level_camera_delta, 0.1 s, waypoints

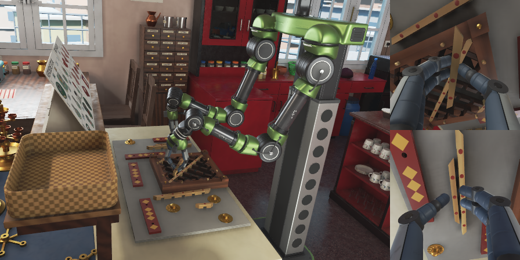R -64 721 1705, 11 99 -6, 31 -9 -95, 15, tips 0 -17 145, 12 15 147, -12 15 146. L -25 702 1298, 5 100 -3, -98 5 18, 6, tips 0 11 144, 12 -12 146, -12 -12 146. Base. Camera 808, 3 37 93, 100 -8 0

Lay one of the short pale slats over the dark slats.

R500500500500500500501t500500500i500500500m500500500 L470509594502524497494t500483492i500514494m500514495 B501500500
